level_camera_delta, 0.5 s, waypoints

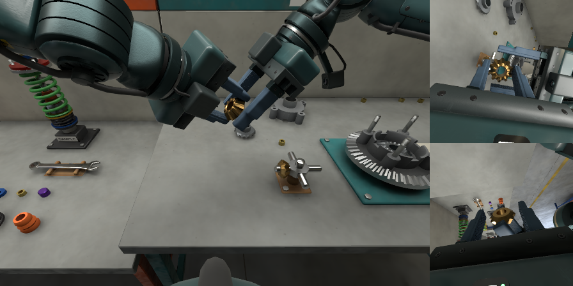R 37 164 283, -62 77 -11, 17 -1 -99, 62. L 28 156 282, 63 60 49, 64 -76 11, 42. Base. Camera 374, 0 64 77, 100 0 0

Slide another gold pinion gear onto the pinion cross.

R500500501500500500441 L500499500500500500490 B500500500
